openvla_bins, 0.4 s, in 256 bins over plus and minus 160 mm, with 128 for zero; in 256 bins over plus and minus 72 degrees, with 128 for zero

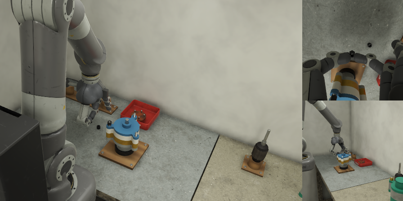R -225 70 1175, -11 80 58, 29 -53 79, 5, tips 0 -16 158, 30 97 176, 0 12 161, -30 100 174. Camera 853, 11 -81 -58

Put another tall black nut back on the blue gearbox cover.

172 104 81 127 136 134 0 128 128 128 128 128 128 128 128 128 128 127 129
